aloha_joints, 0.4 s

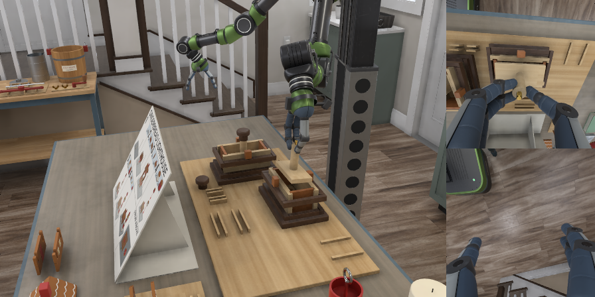R joints 18 38 40 -13 -115 -19, 569 -398 -15, 0 0 -100, 100 0 0, 126, tips 0 -75 146, 12 74 147, -12 74 147. L joints 69 28 91 -17 -78 -149, 281 800 196, 10 8 -99, -18 98 6, 11, tips 0 15 144, 12 -14 145, -12 -13 145. Torso joints 813. Base. Camera 480 1823 699, -1 -90 -44, -100 2 -4
[1.205, 0.487, 1.591, -0.295, -1.368, -2.604, 0.08, 0.000, 0.015, 0.144, 0.012, -0.014, 0.145, -0.012, -0.013, 0.145, 0.309, 0.659, 0.690, -0.219, -2.013, -0.334, 1.00, 0.000, -0.075, 0.146, 0.012, 0.074, 0.147, -0.012, 0.074, 0.147, 0.813, 0.000, 0.000, 0.000]

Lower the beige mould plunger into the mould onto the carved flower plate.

[1.207, 0.477, 1.584, -0.293, -1.345, -2.598, 0.00, 0.000, -0.009, 0.133, 0.012, 0.006, 0.135, -0.012, 0.005, 0.138, 0.309, 0.659, 0.690, -0.219, -2.013, -0.334, 1.00, 0.000, -0.075, 0.146, 0.012, 0.074, 0.147, -0.012, 0.074, 0.147, 0.813, 0.000, 0.000, 0.000]
